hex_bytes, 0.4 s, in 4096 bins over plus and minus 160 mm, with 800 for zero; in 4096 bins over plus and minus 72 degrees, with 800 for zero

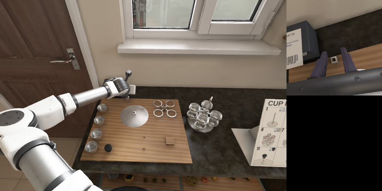R -90 543 624, 7 71 70, 99 0 -10, 32. Base. Head -15 43. Camera 635, 0 68 73, 100 0 0

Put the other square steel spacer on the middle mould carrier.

7AC7B785B80980D7F4B57800800800800800
